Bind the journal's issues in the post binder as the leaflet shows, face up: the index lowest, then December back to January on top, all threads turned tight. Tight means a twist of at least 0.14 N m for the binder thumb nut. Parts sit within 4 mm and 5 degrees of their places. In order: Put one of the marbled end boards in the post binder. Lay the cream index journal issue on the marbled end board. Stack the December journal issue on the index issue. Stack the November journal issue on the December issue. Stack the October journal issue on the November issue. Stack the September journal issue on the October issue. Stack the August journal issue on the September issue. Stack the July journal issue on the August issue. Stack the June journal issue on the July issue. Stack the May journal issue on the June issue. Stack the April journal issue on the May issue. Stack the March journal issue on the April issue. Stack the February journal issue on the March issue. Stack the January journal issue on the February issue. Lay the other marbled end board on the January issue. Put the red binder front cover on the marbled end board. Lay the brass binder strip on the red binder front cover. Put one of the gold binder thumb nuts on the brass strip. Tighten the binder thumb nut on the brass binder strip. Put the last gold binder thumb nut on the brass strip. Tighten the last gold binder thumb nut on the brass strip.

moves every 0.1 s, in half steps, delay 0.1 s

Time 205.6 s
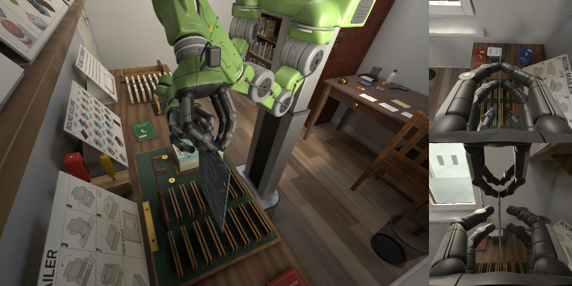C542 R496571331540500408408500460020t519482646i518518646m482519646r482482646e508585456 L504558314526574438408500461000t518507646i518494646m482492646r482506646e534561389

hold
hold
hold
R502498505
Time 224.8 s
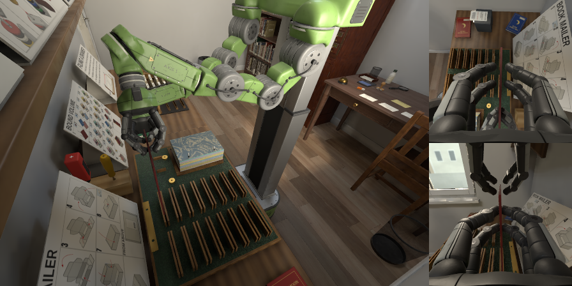C542 R456601360539501408408500461000t519494645i518507646m482507646r482494646e489592469 L464587340525579444408501461013t518515647i518485647m482485646r482515647e515568401

R470498581 L502482505
R462496602
R456496613
R453498617
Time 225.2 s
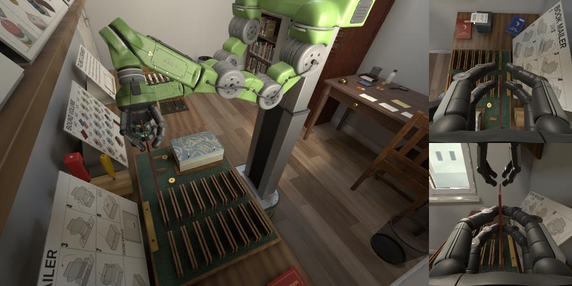C542 R449601375538501408408500462000t519494645i518507646m482507646r482494646e488597478 L464584340525579444408500461013t518515647i518485647m482485646r482515647e515565401

R453498617499498498500
R463504615502498490500
R482512608508498474500
R504522599516498458500
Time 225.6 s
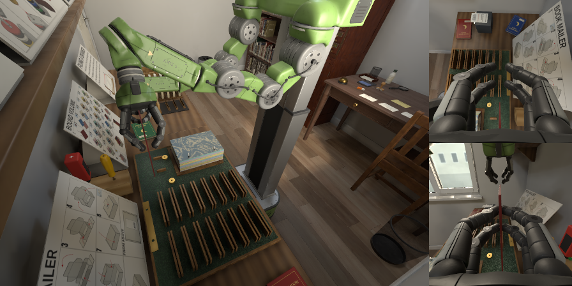C542 R440601399538500408408503462000t519494645i518507646m482507646r482494646e486600490 L464584341525579444408501461013t518515647i518485647m482485646r482515647e515565401

R518526586521498449500
R527528576523498444500
R531532570523498442500
R533538564523498442500
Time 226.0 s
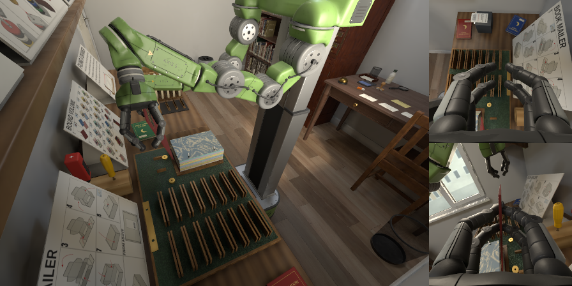C542 R442606417539501408415538464000t519494645i518507646m482507646r482494646e491605500 L464583341525579444408500461013t518515647i518485647m482485646r482515647e515565401

R536548556524498441500
R539556548524498441500 L503498501
R544564540524500441500
R547572532523500442500
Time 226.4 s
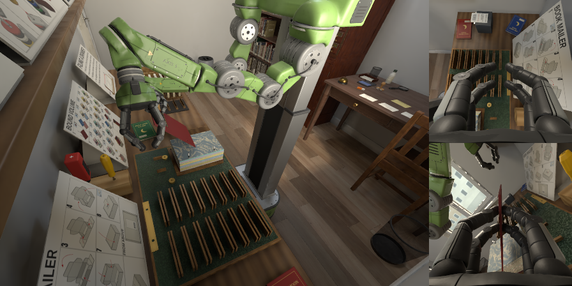C542 R449616429539500408439575474000t519494645i518507646m482507646r482494646e499610506 L464584341525579444408501461013t518515647i518485647m482485646r482515647e515565401

R549580527523498444500
R548580520522498446500
R547576517521498449500
R541566515519500454500
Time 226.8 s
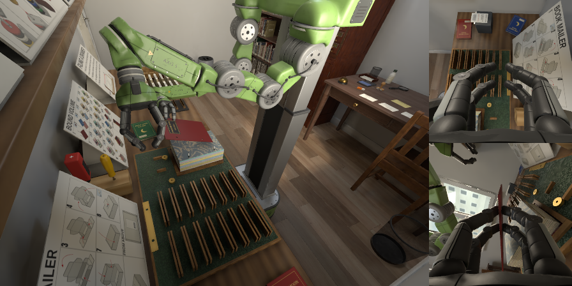C542 R458632435539500408474596489000t519494645i518507646m482507646r482494646e507615509 L464583341525579444408500461013t518515647i518485647m482485646r482515647e515565401

R529546511514500468500
R518526507507500482500
R510512502503500492500
hold
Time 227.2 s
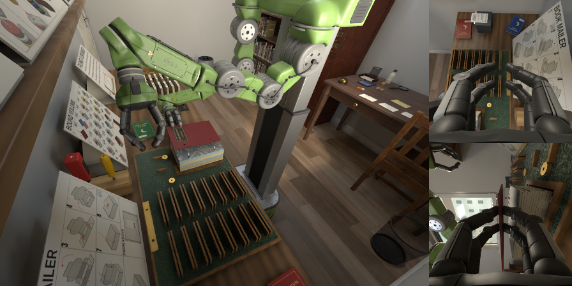C542 R464643437539500408499600499000t519493645i518507646m482507646r482494646e511617510 L464583341525579443408500461013t518515647i518485647m482485646r482515647e515565401

hold
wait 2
L504498500
R502498499
R501498497
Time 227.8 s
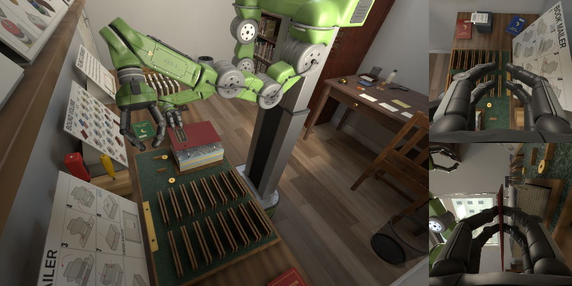C542 R465644437539500408500600500000t519493645i518507646m482507646r482494646e512617510 L464583341525579443408500461013t518515647i518485647m482485646r482515647e515565401

hold
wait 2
Lt500502501i500498501m500499501r500502501
Lt500513504i500486504m500487504r500513504
Lt500533505i500466505m500466505r500534505
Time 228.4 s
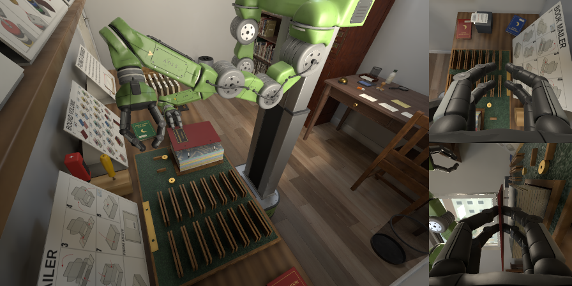C542 R464644437539500408500600500000t519493645i518507646m482507646r482494646e511617510 L464583340525579443408500461014t518515647i518485647m482485647r482515647e515565401

Lt500549501i500453501m500454501r500549500
Lt500543497i500453496m500454496r500547496
Lm500469494
Lt500514496m500484496
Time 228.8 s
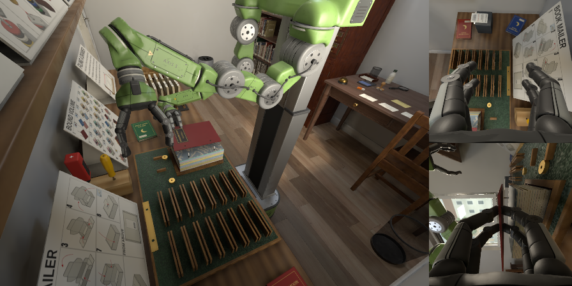C542 R464644437539500408500600500000t519493645i518507646m482507646r482494646e511617510 L464583340525579444408500461103t518561650i518442651m482442650r482559651e515565401

hold
hold
Lm500499500
R503496497500498500500 Lt500492500i500504500m500505500r500496500
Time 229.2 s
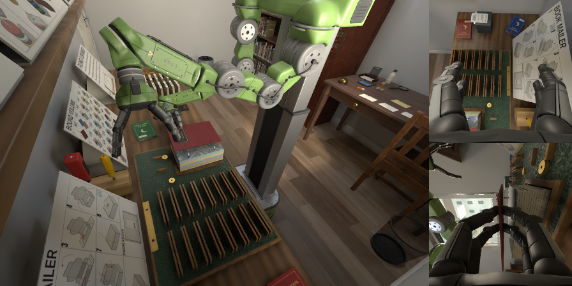C542 R464644437539500408500600500000t519493645i518507646m482507646r482494646e511617510 L464583340525579443408500461126t518575647i518426647m482427646r482574647e515565401

R509494485501494497500 Lt500487500i500510500m500511500r500490500
R513494470501494497500m500466477r500533478 Lt500488500i500511500m500512500r500489500
R517498455 Lt500491499i500511499m500511499r500490499
R517502455 Lt500494500i500511500m500511500r500490500
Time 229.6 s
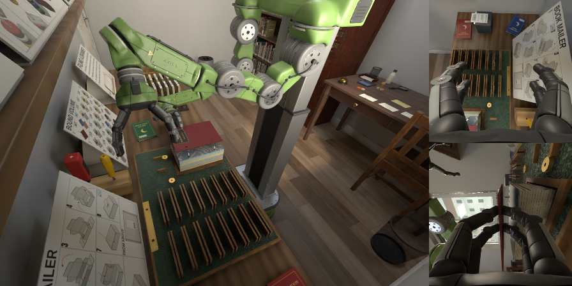C542 R466643434542500409501600500000t519493645i518507646m482507646r482494646e510617509 L464583341525579443408500461112t518563647i518435647m482436647r482565647e515565401

R513508470 Lt500495500i500511500m500512500r500490500
R508510488 Lt500495500i500512500m500513500r500489500
R504512498502500499500 L503500501t500494500i500511500m500512498r500489500
R504512498505500502500 L503500501t500493499i500511495m500512492r500490497
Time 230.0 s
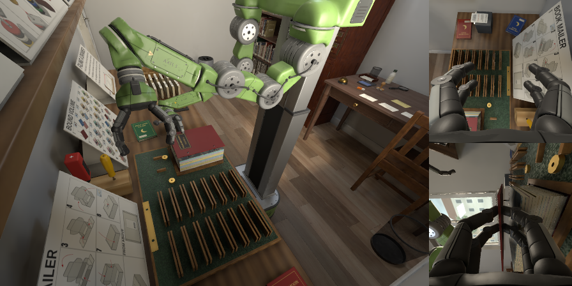C542 R468644427542500409500600500000t519493645i518506646m482507646r482494646e511617506 L464583340525579443408500461092t518556647i518448647m482450647r482553647e515565401

R505502496513500505500 Lt500492500i500512490m500513487r500489492
R507494495518500507500 Lt500491499i500513485m500512486r500488487
R508490494518500507500 Lt500491496i500511488m500511491r500488486
R507488495513500505500 Lt500491492i500511493m500510496r500489491
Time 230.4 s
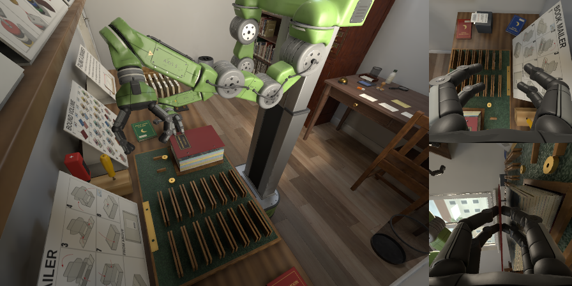C542 R468645427542509410497600508000t519493645i518506646m482507646r482493646e512617507 L464584341525579443408501461067t518547646i518464638m482467635r482538640e515565401

Lt500491489i500509498m500503499r500489496
R503496503503500501500 Lt500488488i500504499m500504500r500497499
R502500504 Lt500490492i500503500r500495500
Lt500492496
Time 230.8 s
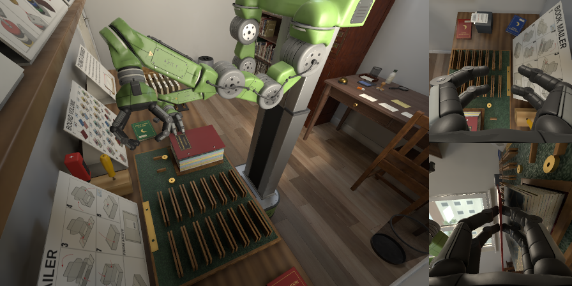C542 R468643426541515410495599514000t519493645i518506646m482507646r482493646e514616507 L464584340525579444408500461043t518534635i518475631m482474631r482526631e515565401

Lt500494499r500497500
Lt500505503i500503499m500503499r500497499
Lt500497500i500501500m500501500r500500499
R501500502 Lt500497499
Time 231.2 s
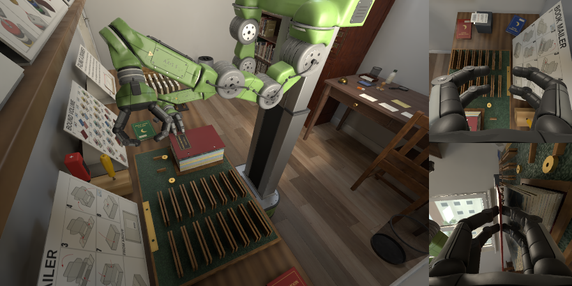C542 R468643426541515410495599514000t519493645i518506646m482507646r482494646e514616507 L464584340525579444408500461034t518526632i518476631m482476631r482523631e515565401

Lr500501500
hold
hold
R503498501495500498500 L503498501
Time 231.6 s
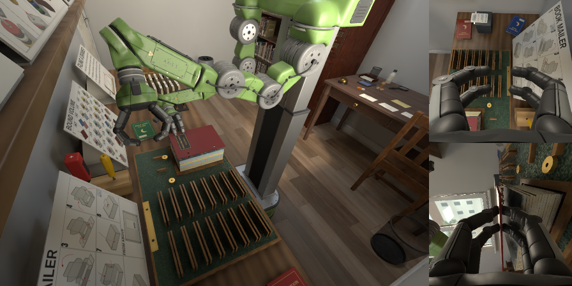C542 R468644426541515410495599514000t519493645i518506646m482507646r482494646e513616507 L464584340525579444408500461031t518524631i518477631m482477631r482523630e515565401

R503496501489502496500
R503496501485504496500
R502496504485504496500
R499496512487502495500
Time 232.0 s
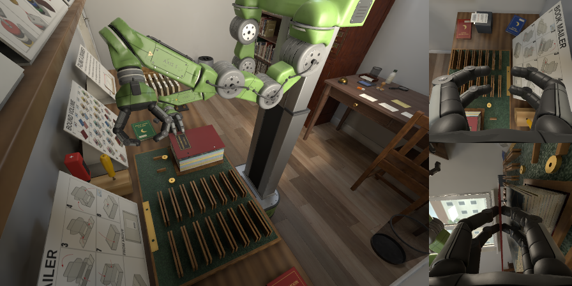C542 R468643426540508409497600508000t519493645i518506646m482507646r482493646e514617507 L464584340525579444408500461031t518524631i518477631m482477631r482524630e515565401

R495498519489502496500
R490500533492502497500
R488502542
R487500541
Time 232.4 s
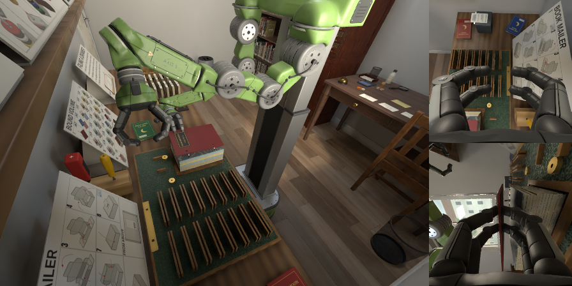C542 R466643431539500408500600500000t519493645i518506645m482507646r482493646e512618509 L464584340525579444408500461030t518524631i518477631m482477631r482524630e515565401

R490500533
R495500519
hold
R503498501
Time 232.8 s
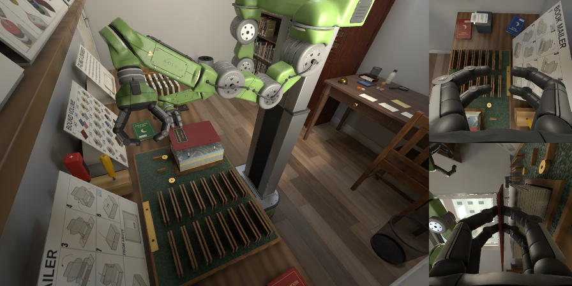C542 R464643437539500408500600500000t519493645i518506645m482507646r482493646e511617510 L464584340525579443408500461030t518524631i518477631m482477631r482524630e515565401

hold
hold
hold
R507496490499496498500
R512494477498492496500
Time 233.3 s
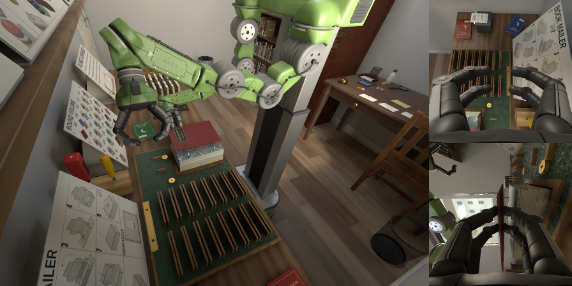C542 R464643437539500408500600500000t519493645i518506645m482507646r482493646e511617510 L464584340525579443408500461030t518524631i518477631m482477631r482524630e515565401

R515498460
R518504453
R517510464
R511512484
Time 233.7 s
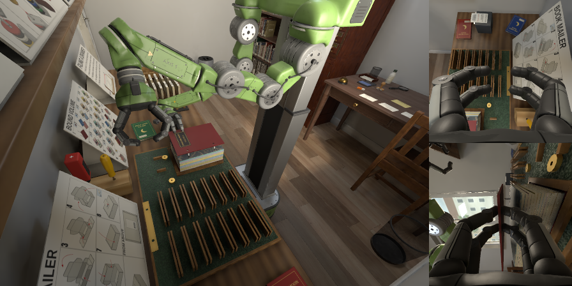C542 R467644429543499410502600499000t519493645i518506645m482507646r482493646e510617507 L464584340525579443408501461030t518524631i518477631m482477631r482524630e515565401

R505512498
R504512498504500500500t499523486i500468479r500534478
R505504498512500503500
R507492495518500507500
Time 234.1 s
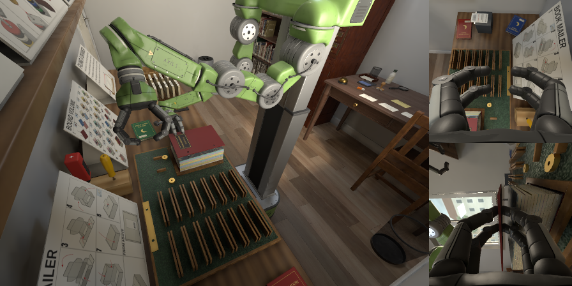C542 R468646428542501409501600501000t518493645i518506645m482507646r482493646e510617506 L464583341525579443408500461030t518524631i518477631m482477631r482524630e515565401

R506486493519500509500
R507484495514500507500
R505490498508500503500
hold
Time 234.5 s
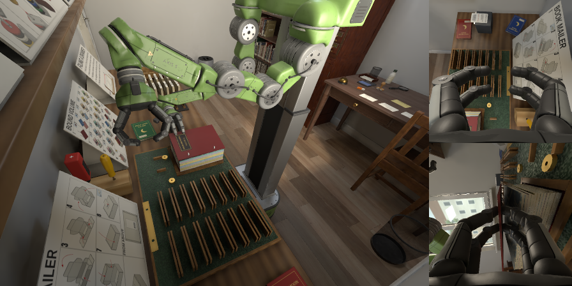C542 R468644427542513410496599513000t518493645i518506646m482507646r482494646e513616507 L464584340525579444408500461030t518524631i518477631m482477631r482524630e515565401

hold
R501498502500500500500
hold
Rt500517490i500475485m500474484r500527484 L503502503499498503500
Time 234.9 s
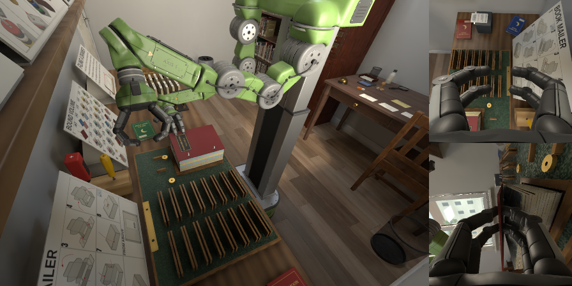C542 R468644427542514410496599514000t518493645i518506646m482507646r482493646e514616507 L464584340525579444408501461030t518524631i518477631m482477631r482524630e515565401

Rt500506497i500491496m500490496r500510496 L499518503503492507500
R503496501t500499500i500501500m500501500r500499500e496502500 L491540504507482512500e493504490
Rt500499500r500499500e489486496 L483568505512470521500e488508483
R501494502t500499500i500502500m500501500r500499500 L477592508517462528500e488522479
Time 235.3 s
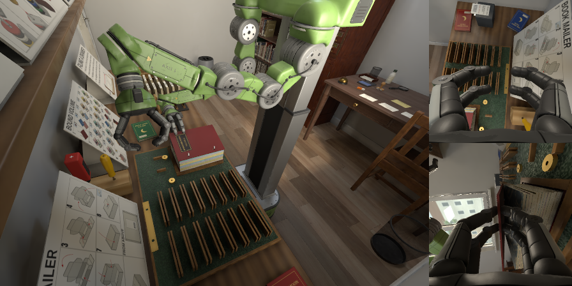C542 R468644427542514410496599514001t518491646i518508646m482509646r482492647e514616507 L462590341524582448412496452030t518524631i518477631m482477631r482524630e514566400

R501492502t500498499m500501499r500498499e493488499 L473608508518454531500
R500492504t500494500i500506500m500506500r500493500 L473614508520450535500
R496494515t500492501i500509500m500509500r500491500 L472616510521450537500
R492500527t500494501i500508500 L473620512521450537500
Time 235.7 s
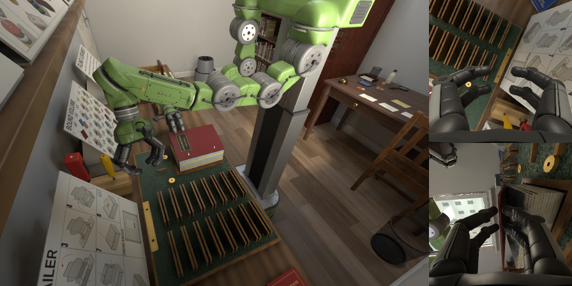C542 R468642428542514410496599514009t518487645i518512646m482513646r482488647e513614507 L456613343519593468435487425030t518523631i518477631m482477631r482524630e512574395

R489500533m500504500 L472618510519450538500
R487496534 L472620510520450539500
R491484528 L472620510520450539500
R496474521497500499500 L474618511521450539500
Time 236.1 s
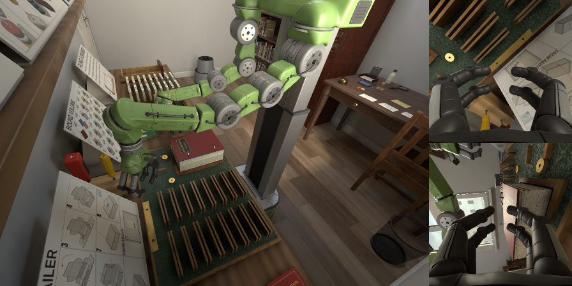C542 R465642434541514410496599514020t518483646i518518646m482519647r482482647e512614509 L449639345503599486470487405030t518523631i518477631m482477631r482524630e514588391

R501480526488502499500t500499500 L476608510520452535500
R505494535481504495500 L480596509516458532500
R504504533480504494500 L484570507511470526500
R504504524487502495500 L489546505507480516500
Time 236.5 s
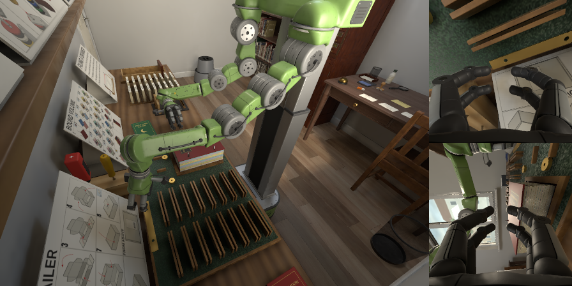C542 R465639440540505408498600505020t518482646i518518646m482519647r482482647e513614511 L443661347484599497505497400030t518523631i518477631m482477631r482524630e520598390

R503500512492500497500 L495522502502490510500
R502500505
hold
hold
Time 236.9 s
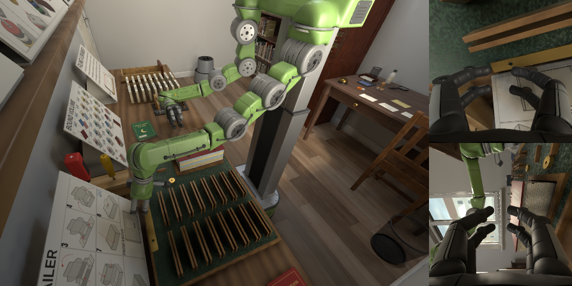C542 R465639442539500408500600500021t518482646i518518646m482519647r482482647e513614512 L442665348478598497511500401030t518523631i518477631m482477631r482524630e522601390

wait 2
L501508502
L503520501
L503522501
L503516501
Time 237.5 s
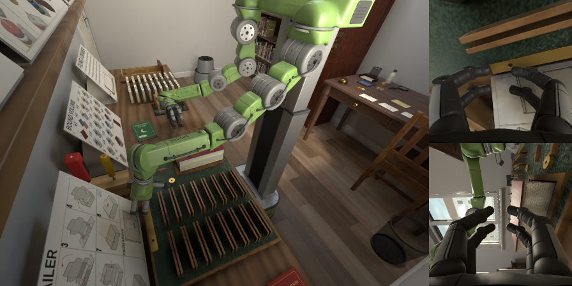C542 R465639442539500408500600500021t518482646i518518646m482519647r482482647e513614512 L442667348478598497511500401030t518523631i518477631m482477631r482524630e522601390

L502508510
L502508519
L501508526i500499501
L500506530i500499500
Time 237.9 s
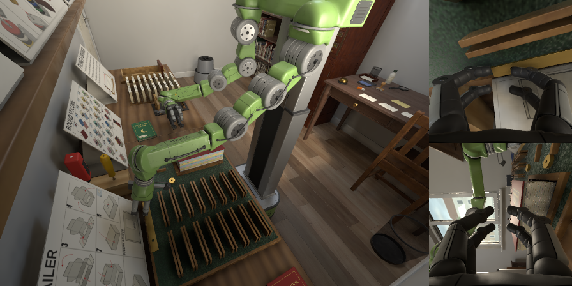C542 R465639442539500408500600500021t518482646i518518646m482519647r482482647e513614512 L441669349478597497511499401030t518523630i518477631m482477631r482524630e522601390

L501506541
L499506553
L498506564t500500502
L498504569
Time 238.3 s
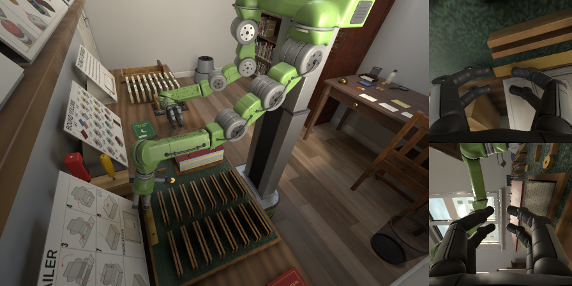C542 R465639442539500408500600500021t518482646i518518646m482519647r482482647e513614512 L441669356478597497511499401031t518524630i518477631m482477631r482524630e523605395

L497506571
L496506570
L496506570t500499502
L498506569
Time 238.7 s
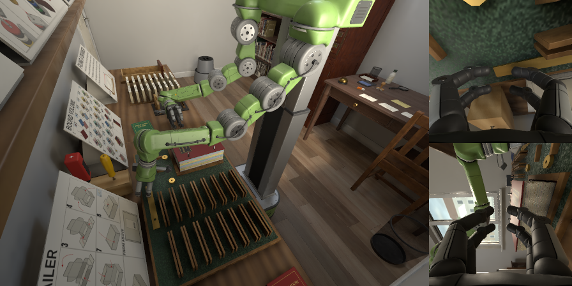C542 R465639442539500408500600500021t518482646i518518646m482519647r482482647e513614512 L439669369478597496511499401032t518524630i518477631m482477631r482524630e524610402

L499506566
L498508560
L499508546
L500506535
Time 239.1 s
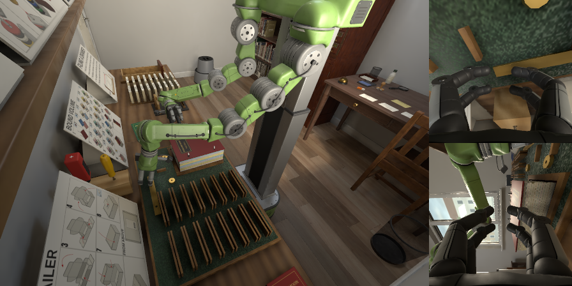C542 R465639442539500408500600500021t518482646i518518646m482519647r482482647e513614512 L438669382478597496511499401031t518524631i518477631m482477631r482524630e525613408

L504494518t500499502
L504480505
L504464494
L506454489500506500500t500500499
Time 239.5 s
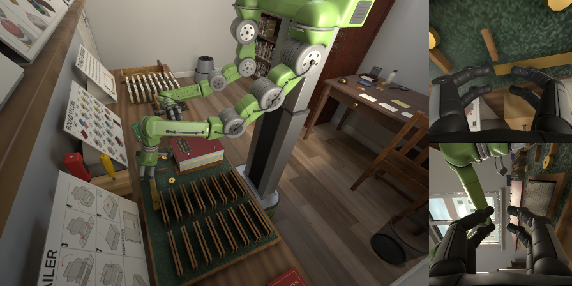C542 R465639442539500408500600500021t518482646i518518646m482519647r482482647e513614512 L438667386478598497511499401031t518523632i518477631m482477631r482524630e525613410

L512460482498532496500t500500498
L517470473494560492500
L515482465493578488500
L515494465492586486500
